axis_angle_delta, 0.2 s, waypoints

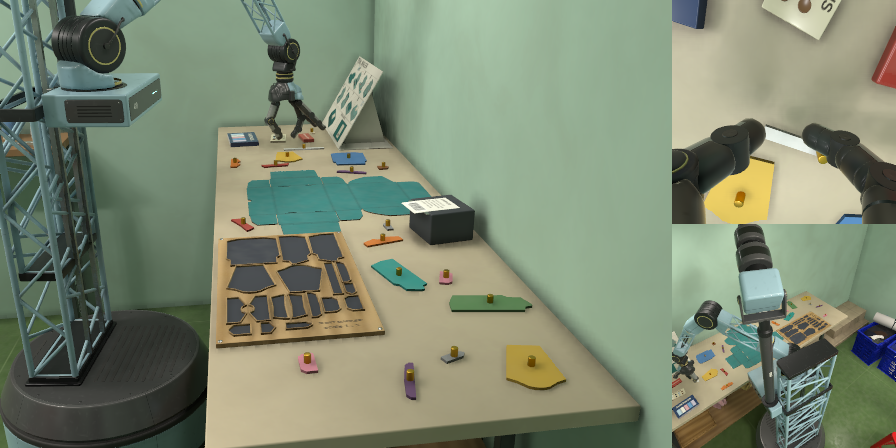R 517 545 48, 1 -1 -100, 90 44 0, 30, tips 0 -28 176, 30 125 157, 0 25 178, -30 125 157. Base. Camera 649 -1738 582, 2 93 -36, 100 -2 0

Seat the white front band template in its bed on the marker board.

position: 0.9 -0.3 0.1; rotation: 0.00 0.00 1.00 20.0; gripper: 3.0; thumb: 0.0 -0.1 0.0; index: 0.0 0.0 0.0; middle: 0.0 0.1 0.0; ring: 0.0 0.0 0.0
base: 0.0 0.0 0.0
